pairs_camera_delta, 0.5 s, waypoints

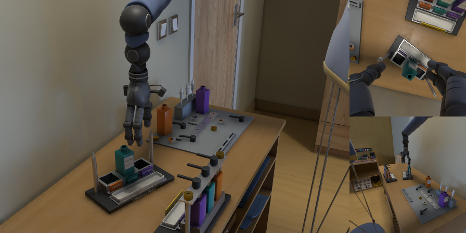R -110 46 1361, 0 90 43, -24 42 -87, 104, tips 0 -68 177, 15 59 178, -15 59 178. Base. Camera 841, 1 -90 -43

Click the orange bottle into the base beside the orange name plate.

position x=+19 y=-51 z=+91 rotation rx=-0.1 ry=-35.8 rz=-17.4 grip=-31 thumb thumb_x=+0 thumb_y=+16 thumb_z=+0 index index_x=+0 index_y=-15 index_z=+0 middle middle_x=+0 middle_y=-15 middle_z=+0 | base forward=+0 left=+0 turn_left=+0.0
